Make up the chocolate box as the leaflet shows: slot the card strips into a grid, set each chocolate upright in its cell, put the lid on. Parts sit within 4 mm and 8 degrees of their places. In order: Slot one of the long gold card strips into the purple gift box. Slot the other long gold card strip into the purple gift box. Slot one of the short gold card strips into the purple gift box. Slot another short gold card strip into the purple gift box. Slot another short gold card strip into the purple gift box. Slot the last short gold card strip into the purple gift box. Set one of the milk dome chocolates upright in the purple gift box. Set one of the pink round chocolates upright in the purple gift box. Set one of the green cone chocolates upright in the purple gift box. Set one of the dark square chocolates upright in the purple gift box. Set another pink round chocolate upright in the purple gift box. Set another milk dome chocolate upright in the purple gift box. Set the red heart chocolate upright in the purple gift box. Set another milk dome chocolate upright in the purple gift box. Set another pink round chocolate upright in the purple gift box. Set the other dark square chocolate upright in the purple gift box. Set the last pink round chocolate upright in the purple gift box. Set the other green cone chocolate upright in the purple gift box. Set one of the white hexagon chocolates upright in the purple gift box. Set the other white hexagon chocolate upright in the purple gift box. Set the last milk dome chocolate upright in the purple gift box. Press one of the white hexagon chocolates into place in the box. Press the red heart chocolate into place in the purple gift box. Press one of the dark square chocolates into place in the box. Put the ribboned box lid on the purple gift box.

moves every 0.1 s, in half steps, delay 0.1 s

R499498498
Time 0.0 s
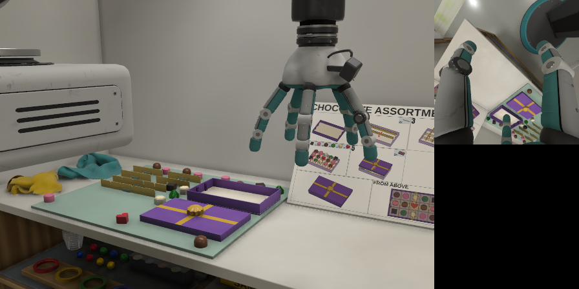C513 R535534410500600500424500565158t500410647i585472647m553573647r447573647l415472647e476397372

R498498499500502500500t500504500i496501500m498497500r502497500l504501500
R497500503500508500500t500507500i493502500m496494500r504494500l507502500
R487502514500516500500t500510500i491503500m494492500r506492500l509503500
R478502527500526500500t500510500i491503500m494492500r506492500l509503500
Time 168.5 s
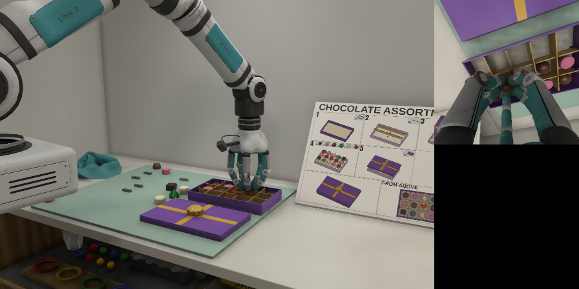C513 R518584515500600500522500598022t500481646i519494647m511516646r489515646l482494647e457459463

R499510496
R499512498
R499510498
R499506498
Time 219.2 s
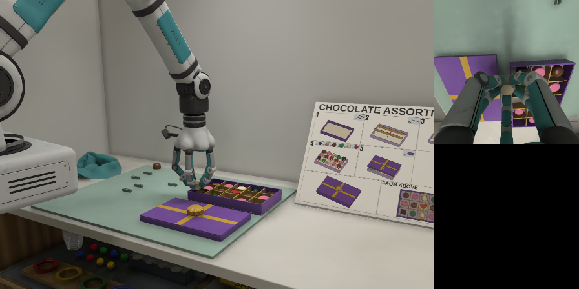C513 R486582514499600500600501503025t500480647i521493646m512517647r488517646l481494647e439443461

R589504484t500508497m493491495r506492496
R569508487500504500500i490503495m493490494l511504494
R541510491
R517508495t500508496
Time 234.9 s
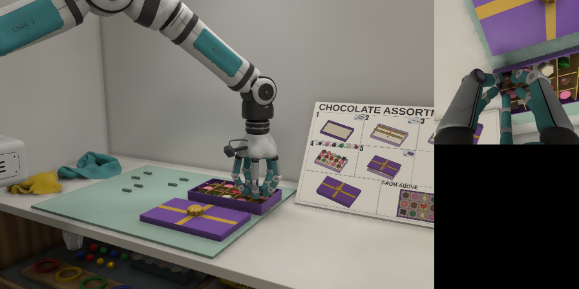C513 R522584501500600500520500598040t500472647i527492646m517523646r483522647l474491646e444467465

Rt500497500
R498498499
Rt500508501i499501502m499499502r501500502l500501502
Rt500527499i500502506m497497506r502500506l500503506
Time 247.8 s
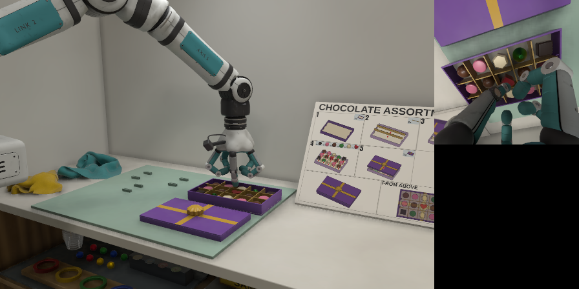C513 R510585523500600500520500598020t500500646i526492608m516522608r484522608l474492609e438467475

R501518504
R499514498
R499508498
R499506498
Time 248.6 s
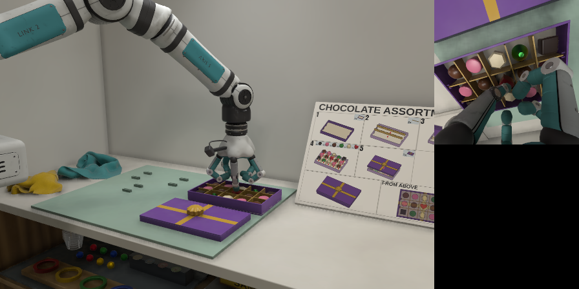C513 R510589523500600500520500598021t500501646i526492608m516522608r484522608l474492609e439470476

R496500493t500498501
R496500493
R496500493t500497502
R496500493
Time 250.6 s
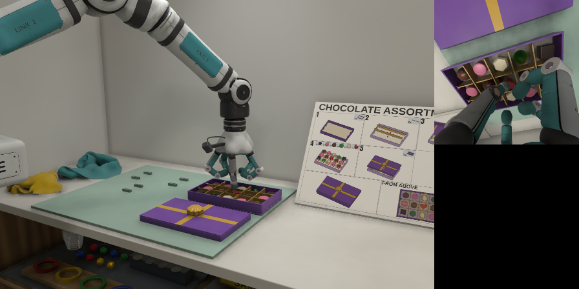C513 R509585520500600500520500598020t500499647i526492608m516522608r484522608l474492609e438466474

hold
hold
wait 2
R502500508
R507504517
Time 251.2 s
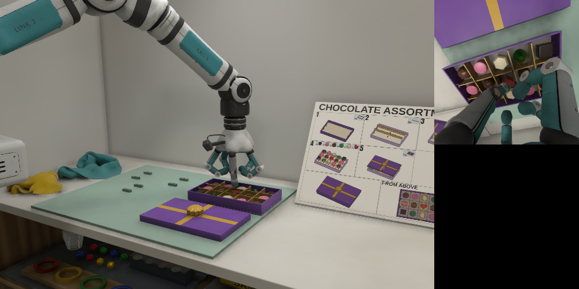C513 R509585521500600500520500598020t500499647i526492608m516522608r484522608l474492609e438466474

R506512513
R501518504
R499514498
R499508498
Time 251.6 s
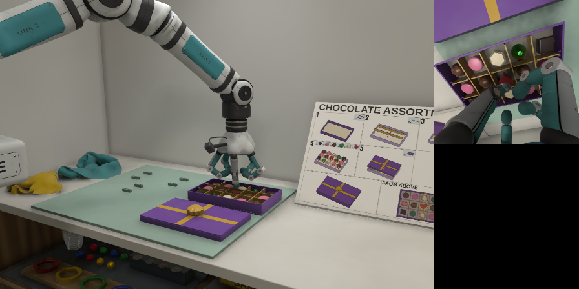C513 R510588523500600500520500598020t500499647i526492608m516522608r484522608l474492609e439469476

R499506498
R499506498
R497502497
hold
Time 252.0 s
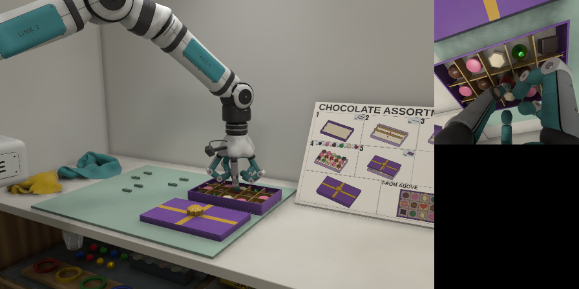C513 R510589523500600500520500598020t500500646i526492608m516522608r484522608l474492609e439470476

R496502495
R496500493t500499501
R496500493
R496500493
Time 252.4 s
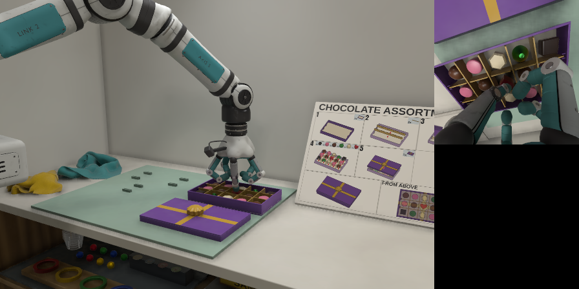C513 R510589523500600500520500598021t500502646i526492608m516522608r484522608l474492609e439469476

R496500493t500497502
R496500493t500496502
R496500493
R495500491t500495502
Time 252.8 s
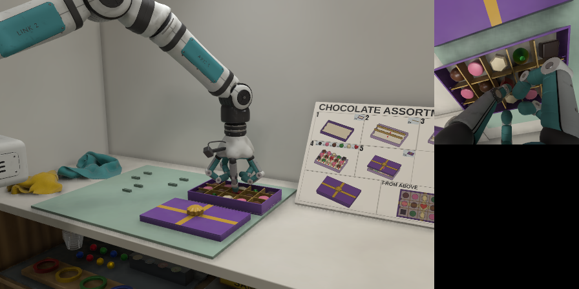C513 R510589522500600500520500598021t500502645i526492608m516522608r484522608l474492609e439468475

R495500491t500495503
R496500493t500495503
R496500495t500495503
hold
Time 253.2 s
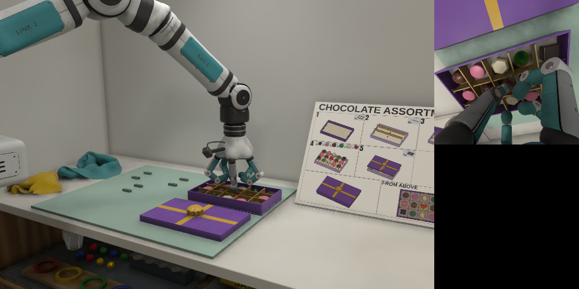C513 R509589520500600500520500598021t500501646i526492608m516522608r484522608l474492609e439468475

Rt500494503
R499500496
R499496496
R499490498
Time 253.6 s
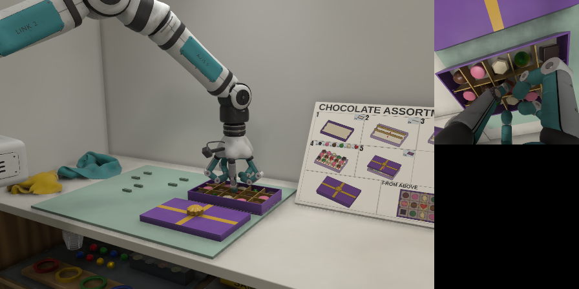C513 R509589520500600500520500598020t500500647i526492608m516522608r484522608l474492609e439467475

R498486501
R501482502t500501500
R501482502t500504498
R501482502
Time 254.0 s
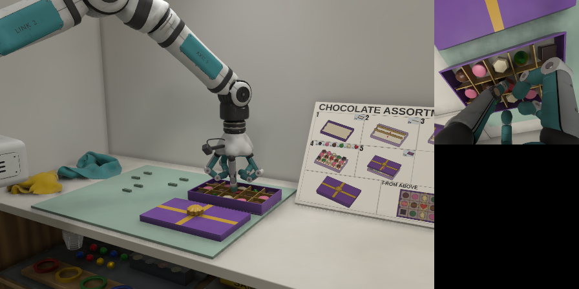C513 R509586520500600500520500598022t500497649i526492608m516522608r484522608l474492609e438466474

hold
hold
hold
hold
hold
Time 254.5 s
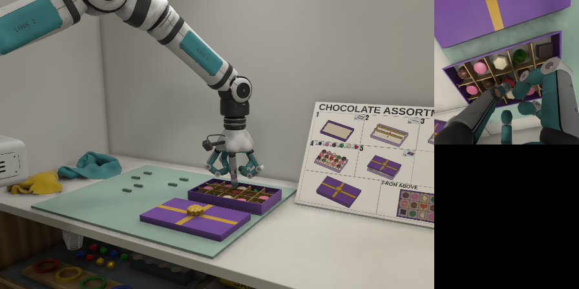C513 R509585521500600500520500598020t500500647i526492608m516522608r484522608l474492609e438466474

R502500508
R507504517
R506512513
R501518504
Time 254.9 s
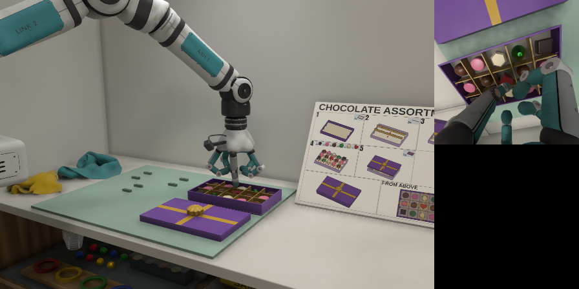C513 R510586523500600500520500598020t500500647i526492608m516522608r484522608l474492609e438468476

R499514498
R499508498
R499506498
R499506498
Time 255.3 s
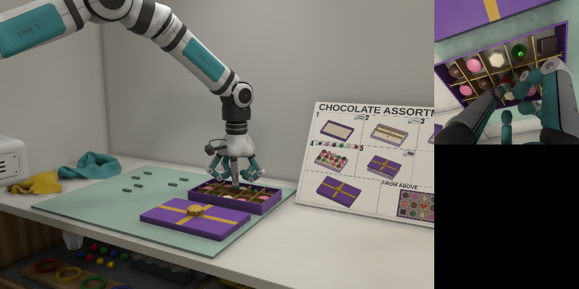C513 R510589523500600500520500598020t500500647i526492608m516522608r484522608l474492609e439470476

R499502496
R497502497
R496502495
R496500493
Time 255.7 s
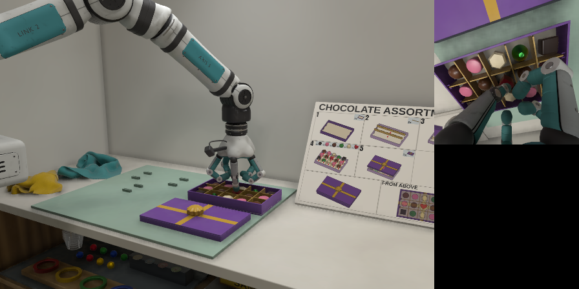C513 R510589523500600500520500598021t500501646i526492608m516522608r484522608l474492609e439470476

R496500493
R496500493
R496500493t500497502
R496500493
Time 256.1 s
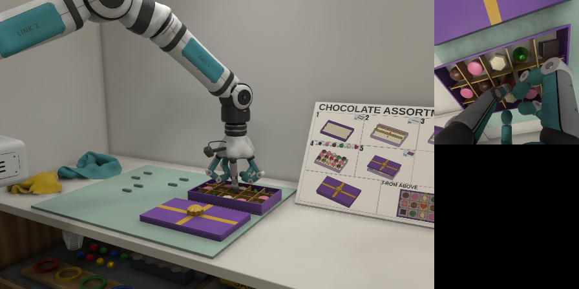C513 R510589522500600500520500598021t500502645i526492608m516522608r484522608l474492609e439469476

R496500493t500496502
R496500493
R496500493t500495502
R496500493
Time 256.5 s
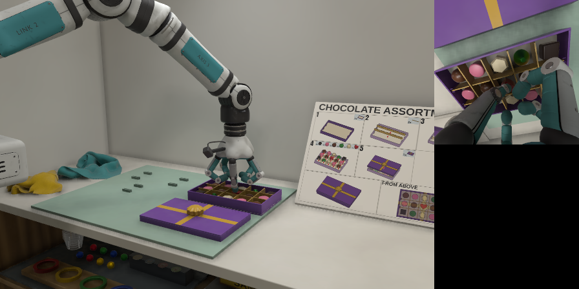C513 R509589521500600500520500598021t500502645i526492608m516522608r484522608l474492609e439468475

Rt500495503
R496500495t500495503
Rt500495503
R499500496
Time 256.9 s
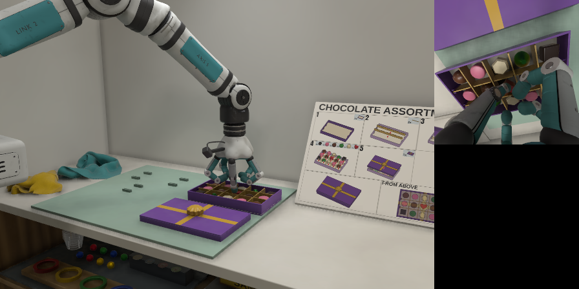C513 R509589520500600500520500598020t500501646i526492608m516522608r484522608l474492609e439467475

R499496498t500495503
R499490498
R498486501
R499482502t500500499
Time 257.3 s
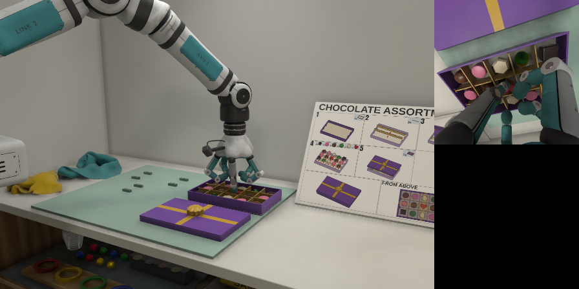C513 R509588520500600500520500598022t500496649i526492608m516522608r484522608l474492609e438467475

R501482502t500503498
R500482500t500503498
R500488500t500502499
hold
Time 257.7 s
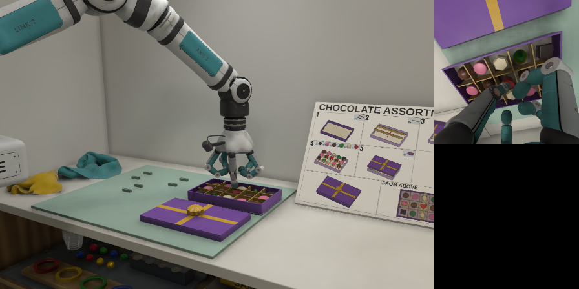C513 R509584521500600500520500598020t500499647i526492608m516522608r484522608l474492609e437465474

Rt500501500
hold
R500498500
R504500507
R509504516
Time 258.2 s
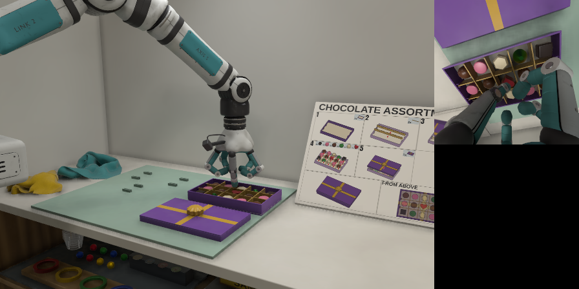C513 R509585521500600500520500598020t500500647i526492608m516522608r484522608l474492609e438466475

R506514513
R501520504
R499514498
R499508496
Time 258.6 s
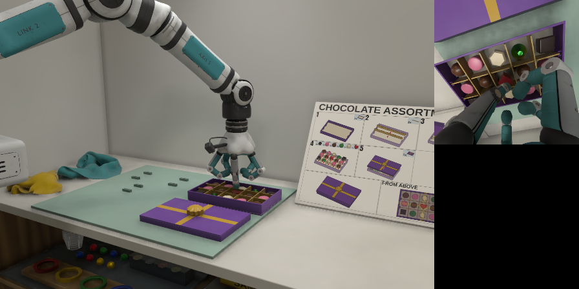C513 R511588523500600500520500598020t500500647i526492608m516522608r484522608l474492609e439470476

R499506496
R499506498
R498502499
hold
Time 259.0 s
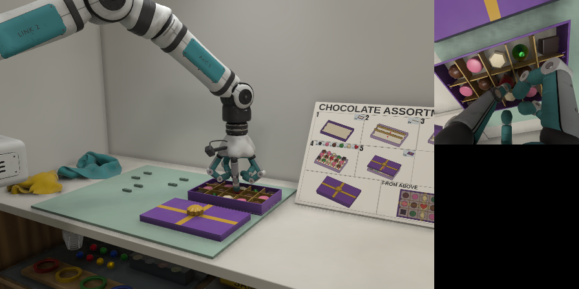C513 R510589523500600500520500598020t500501646i526492608m516522608r484522608l474492609e439470476

R497502497
R496502495
R496502493t500498501
R496500493t500497501
R494500493
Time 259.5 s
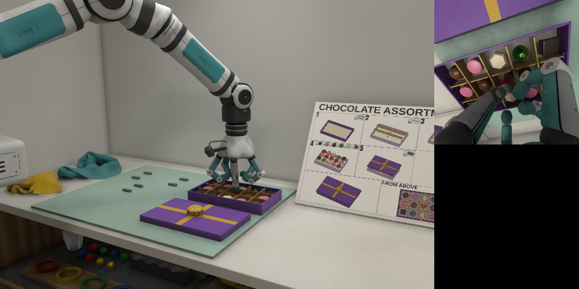C513 R510589522500600500520500598021t500502645i526492608m516522608r484522608l474492609e439469476

R494500493t500496502
R496500493t500496502
R496500493
R496500493t500496502
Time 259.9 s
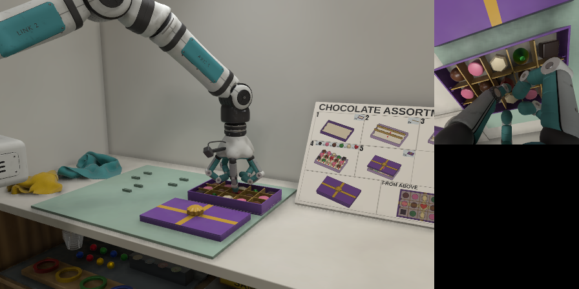C513 R510589521500600500520500598021t500501645i526492608m516522608r484522608l474492609e439468475

R496500493
R496500493
R496500493
Rt500496503
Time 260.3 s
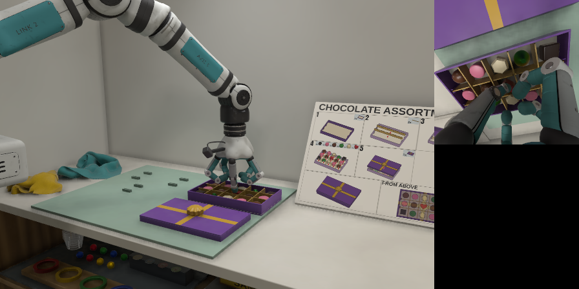C513 R509589521500600500520500598020t500501645i526492608m516522608r484522608l474492609e439468475

R497500497
Rt500495503
hold
R499496496
